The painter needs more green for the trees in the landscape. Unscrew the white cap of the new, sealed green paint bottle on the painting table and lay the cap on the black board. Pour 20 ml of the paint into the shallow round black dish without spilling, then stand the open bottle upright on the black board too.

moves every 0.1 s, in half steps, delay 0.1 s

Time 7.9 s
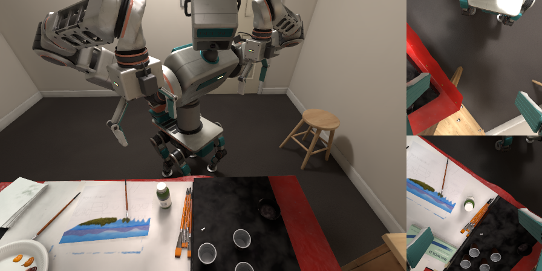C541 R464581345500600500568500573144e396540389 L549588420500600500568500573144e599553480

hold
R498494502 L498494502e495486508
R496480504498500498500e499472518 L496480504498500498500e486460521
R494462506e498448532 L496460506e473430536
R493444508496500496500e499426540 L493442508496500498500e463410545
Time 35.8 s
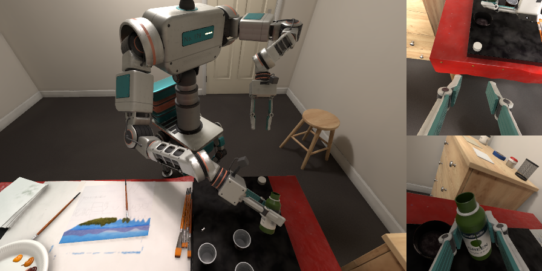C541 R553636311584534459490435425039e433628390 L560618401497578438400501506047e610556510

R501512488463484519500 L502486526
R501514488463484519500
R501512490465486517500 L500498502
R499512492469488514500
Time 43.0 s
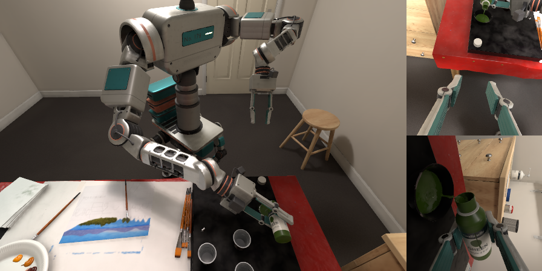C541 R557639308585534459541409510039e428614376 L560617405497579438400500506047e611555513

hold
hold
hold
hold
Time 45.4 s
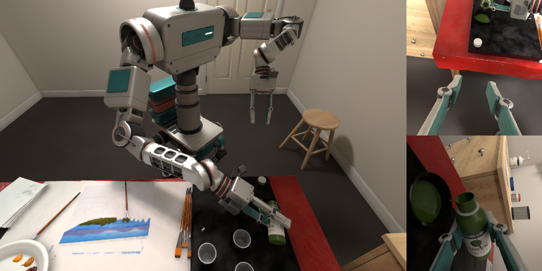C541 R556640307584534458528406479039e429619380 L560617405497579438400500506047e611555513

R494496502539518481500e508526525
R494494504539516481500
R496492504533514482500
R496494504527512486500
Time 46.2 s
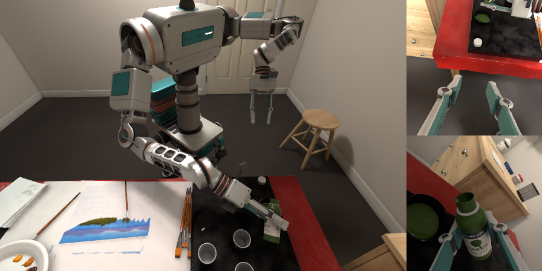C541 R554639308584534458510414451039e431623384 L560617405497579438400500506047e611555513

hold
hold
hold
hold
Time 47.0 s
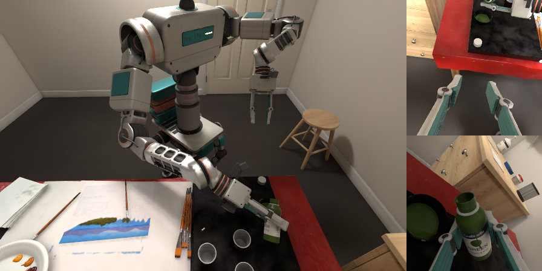C541 R554639308584534458511414451039e431623384 L560617405497579438400500506047e611555513

R502506496477490510500
R504508496471486514500
R506508496467484516500
R506504496465484517500
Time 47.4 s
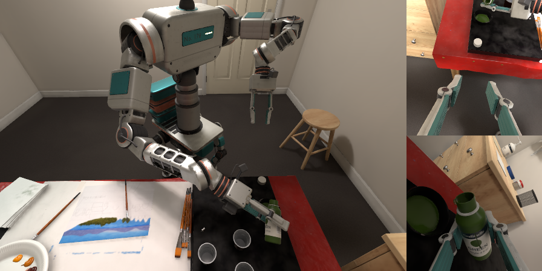C541 R555640307584534459521408468039e430621382 L560617405497579438400500506047e611555513

R504502498463484519500
R506498500463484519500
R506496500463486519500
R506494502465486517500
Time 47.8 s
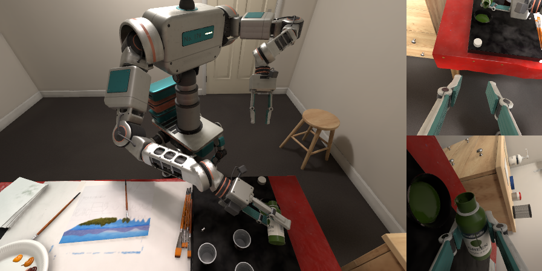C541 R556640307584535459532406487039e429617379 L560617405497579438400500506047e611555513

R508490505465486517500
R508486503465486517500
R508488505469486514500
R506490504475488512500
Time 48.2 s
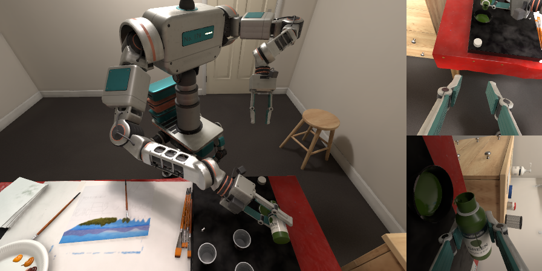C541 R557639308584534458541409509039e429614377 L560617405497579438400500506047e611555513

R504492502
hold
R500498500
hold
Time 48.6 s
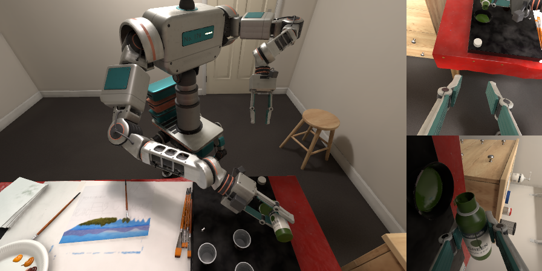C541 R558638308584535459544412516039e428613376 L560617405497579438400500506047e611555513

hold
hold
hold
hold
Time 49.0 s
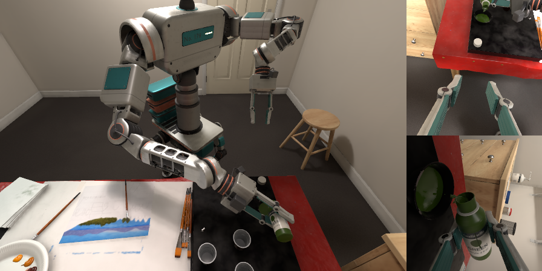C541 R558638308584535459544411516039e428613376 L560617405497579438400500506047e611555513

hold
hold
hold
hold
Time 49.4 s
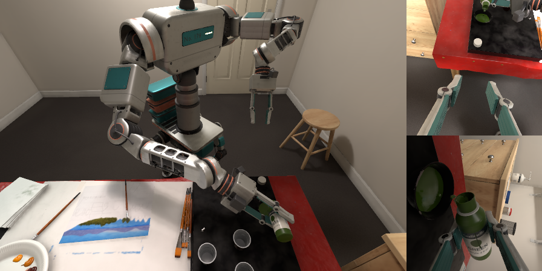C541 R558638308584535459544411516039e428613376 L560617405497579438400500506047e611555513

hold
hold
hold
hold
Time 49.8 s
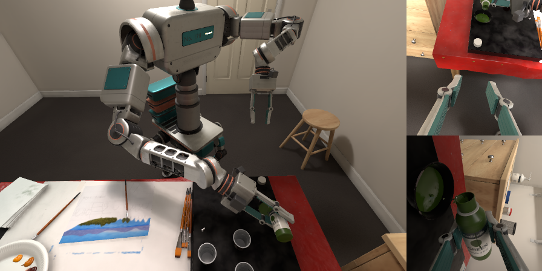C541 R558638308584535459544411516039e428613376 L560617405497579438400500506047e611555513

hold
hold
hold
hold
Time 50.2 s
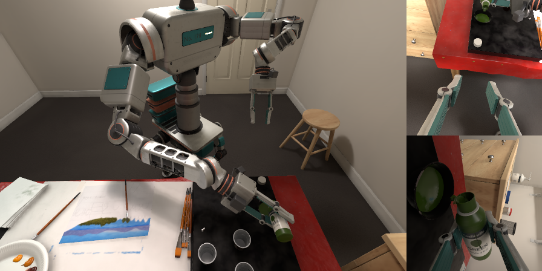C541 R558638308584535459544411516039e428613376 L560617405497579438400500506047e611555513

hold
R498502500504504496500
R496506498513506493500
R494510498521510487500
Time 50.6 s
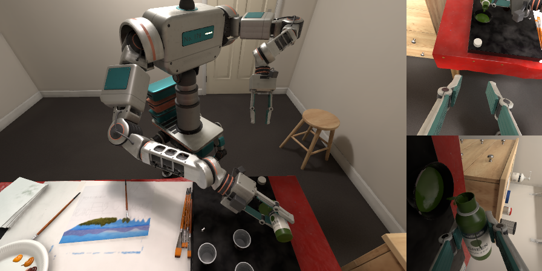C541 R557638308584534459543410513039e428614376 L560617405497579438400500506047e611555513

R492514495529512484500
R492514497533514482500e507526521
R492510497535516483500
R494508498535516483500
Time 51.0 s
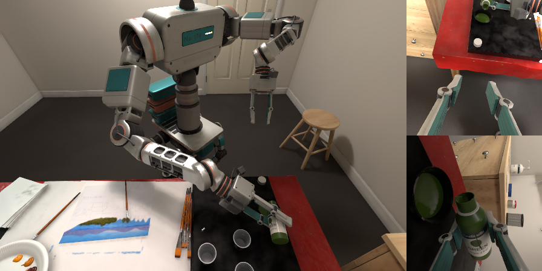C541 R556640308585534459534406494039e429617379 L560617405497579438400500506047e611554513

R492506497535516483500
R494502500535514483500
R494498502537514483500
R494492504537514483500
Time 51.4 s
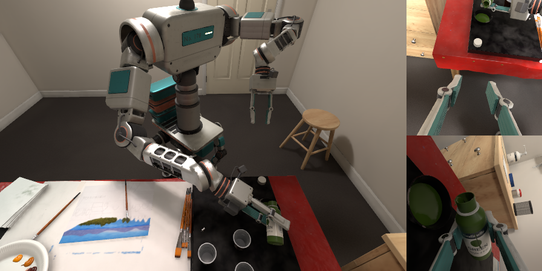C541 R555641307584534458523407472039e430620382 L560617405497579438400500506047e611554513

R496492504535514483500
R496494504531514484500
R498494502523510488500
R498496502515506493500
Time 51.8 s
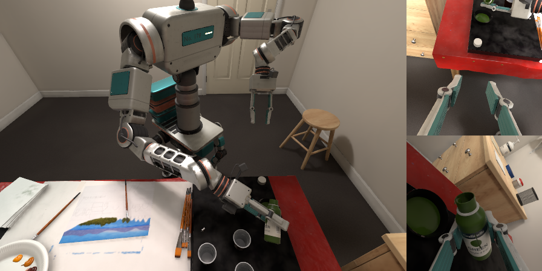C541 R554639308584534458512412453039e431623384 L560617405497579438400500506047e611554513

hold
R498498500502502498500
hold
R500500500
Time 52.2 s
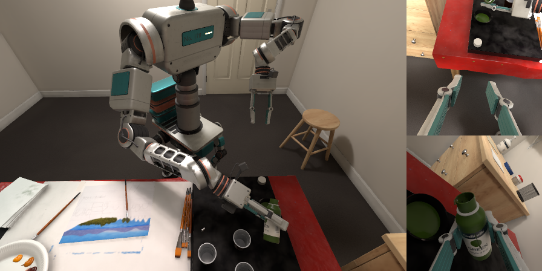C541 R554639308584534458510414451039e431623385 L560617405497579438400500506047e611554513

hold
hold
hold
hold
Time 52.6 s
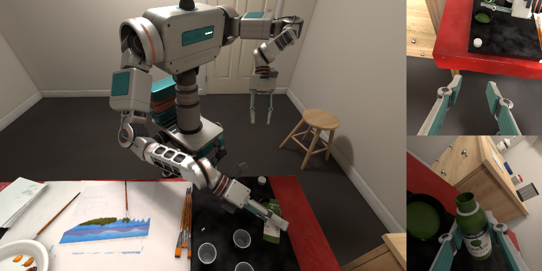C541 R554639308584534458510414451039e431624385 L560617405497579438400500506047e611554513

hold
hold
hold
hold
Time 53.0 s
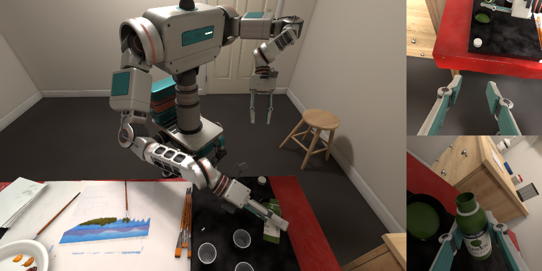C541 R554639308584534458510414451039e431624385 L560617405497579438400500506047e611554513

hold
hold
hold
R500498500504500498500
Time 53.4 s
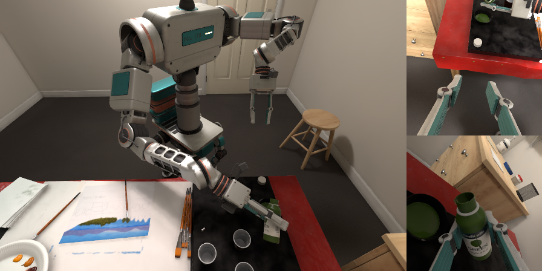C541 R554639308584534458510414451039e431624385 L560617405497579438400500506047e611554513

R500496502508502497500
R500494504515506493500
R500490506523508490500
R499488508529512486500
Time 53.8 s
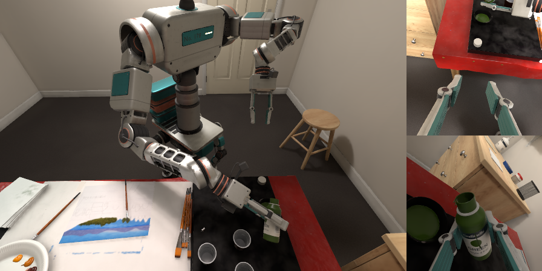C541 R554639309584534458506417444039e431624385 L560617405497579438400500506047e611554513

R499484508535514483500
R499488512537514483500
R499488512537516481500
R499488514537516481500
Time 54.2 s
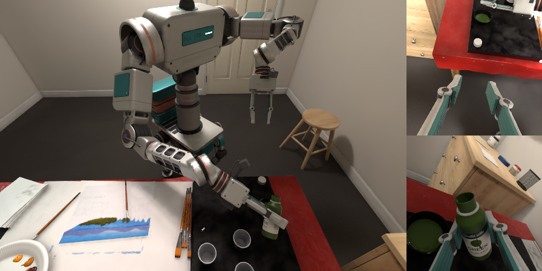C541 R554636310585534459493430429039e433627388 L560617405497579438400500506047e611554513

R497490514539516481500e518524527
R491488515539516481500e512524529
R481492517539516483500e504526530
R466494522537516481500
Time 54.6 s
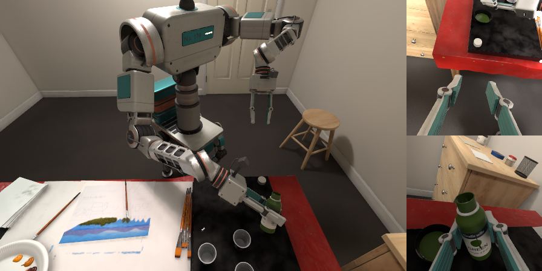C541 R553635313584534459480449416039e435631393 L560617405497579438400500506047e611555513

R454494523537516481500
R446496526539516481500
R442496526539516481500
R440496526539516481500
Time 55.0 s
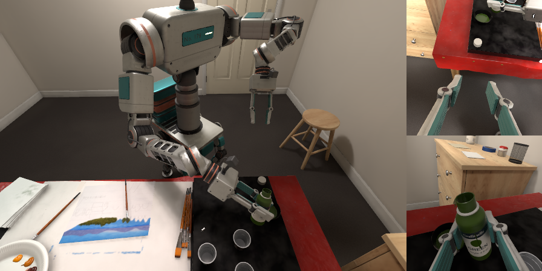C541 R545634317584534459467472410039e430636399 L560617405497579438400500506047e611555513

R440498526537516481500
R446506522533514484500
R457516519529512486500
R471526514521508491500
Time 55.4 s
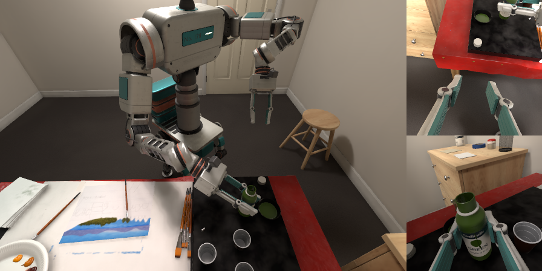C541 R535634321584534458458494410039e425639406 L560617405497579438400500506047e611555513

R481532509512504495500
R490530503
R496524502502500498500
R500514500
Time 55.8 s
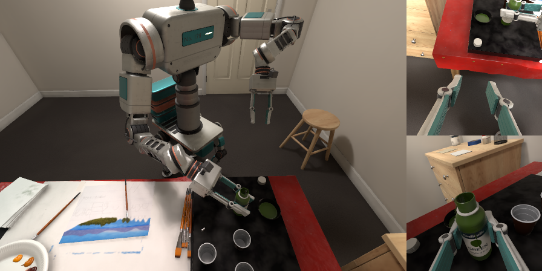C541 R533639322584534459456500410039e424641409 L560617405497579438400500506047e611555513

hold
hold
hold
hold
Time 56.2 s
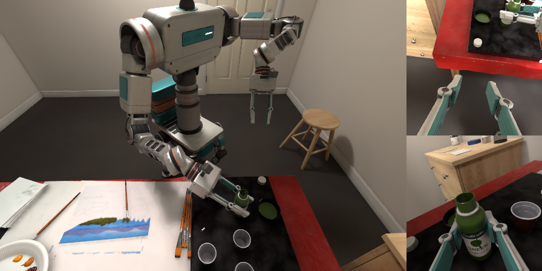C541 R533640322585534459456500410039e424641409 L560617405497579438400500506047e611555513

hold
R500502500
R500506500
R500510500
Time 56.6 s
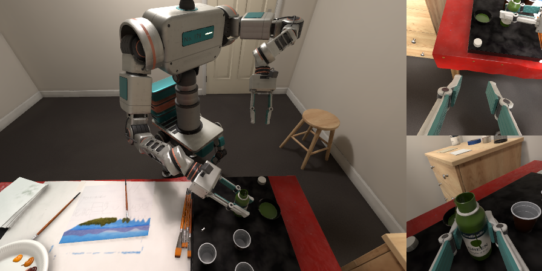C541 R533640322585534459456500410039e424641409 L560617405497579438400500506047e611555513

R500512502e505504510
R500512502
R500514500
R498516500
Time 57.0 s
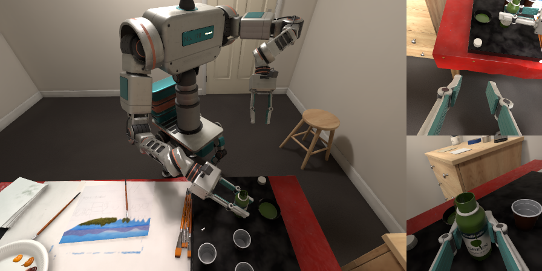C541 R533641322585534459456500410039e425642411 L560617405497579438400500506047e611554513

R500500500
hold
hold
hold
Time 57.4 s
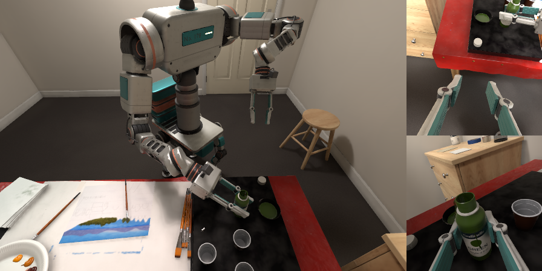C541 R533641322585534459456500410039e425642411 L560617405497579438400500506047e611555513

hold
hold
hold
R498500498
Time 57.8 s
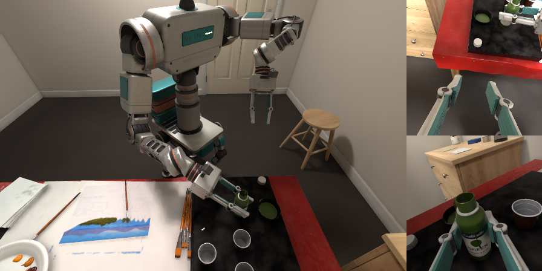C541 R533641322585534459456500410039e425642411 L560617405497579438400500506047e611554513

R498500498500500500536
hold
R500500500
hold
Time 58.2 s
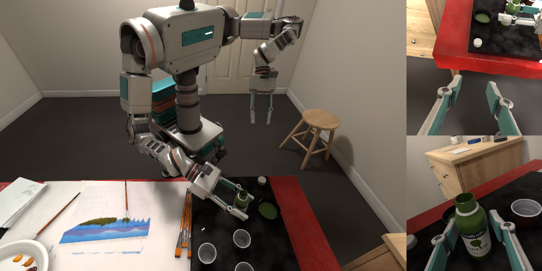C541 R533641322585534459456500410075e424641410 L560617405497579438400500506047e611554513

hold
R498500502
R494498504
R481492509
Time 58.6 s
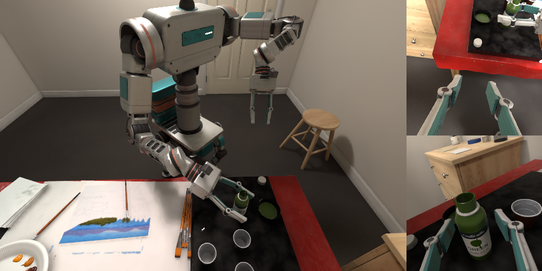C541 R533641322585534459456500410075e424642411 L560617405497579438400500506047e611554513

R467484516
R444472526
R429458535
R419440540
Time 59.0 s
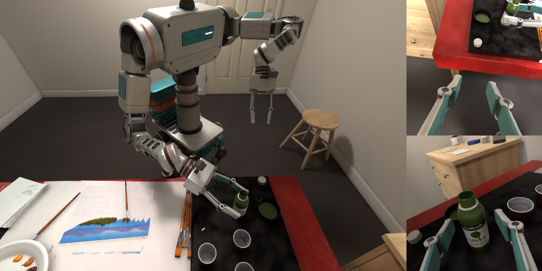C541 R525637326584534459456500410075e417642413 L560617405497579438400500506047e611555513

R417424540500500500500
R425418539e433486507
R435418533e446484502
R452434525
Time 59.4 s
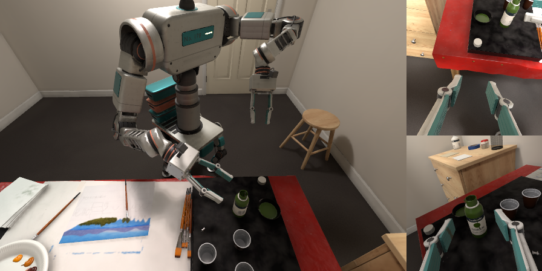C541 R512625332584534458456500410075e405640415 L560617405497579438400500506047e611555513

R467452518
R481474511 L500500500
hold
hold
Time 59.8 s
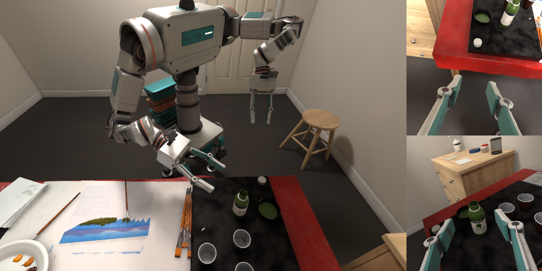C541 R508619334584534459456500410075e401638414 L560617405497579438400500506047e611554513

R500498500
hold
hold
hold
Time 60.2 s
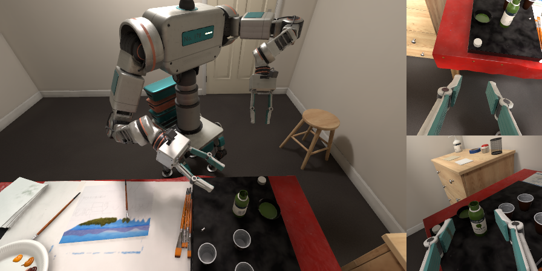C541 R508619334584534459456500410075e401638414 L560617405497579438400500506047e611554513

hold
hold
hold
hold
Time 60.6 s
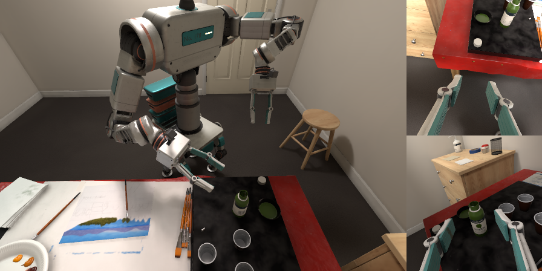C541 R508619334584534459456500410075e401638414 L560617405497579438400500506047e611554513

hold
hold
hold
hold
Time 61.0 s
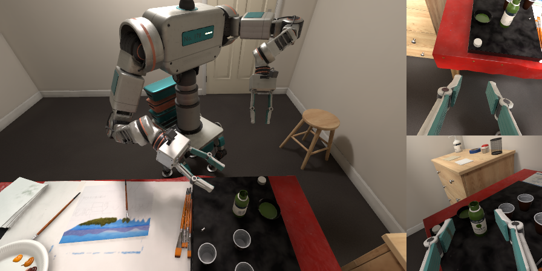C541 R508619334584534459456500410075e401638414 L560617405497579438400500506047e611554513

hold
hold
hold
hold
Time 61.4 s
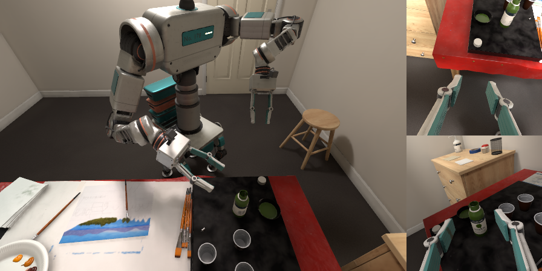C541 R508619334584534459456500410075e401638414 L560617405497579438400500506047e611554513

hold
hold
hold
hold
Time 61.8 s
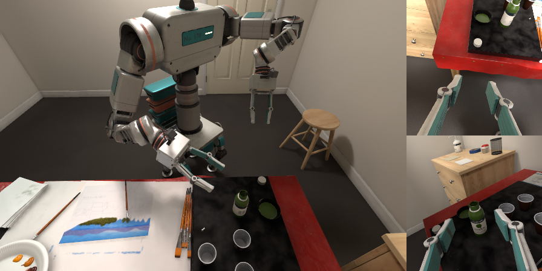C541 R508619334584534459456500410075e401638414 L560617405497579438400500506047e611554513

done
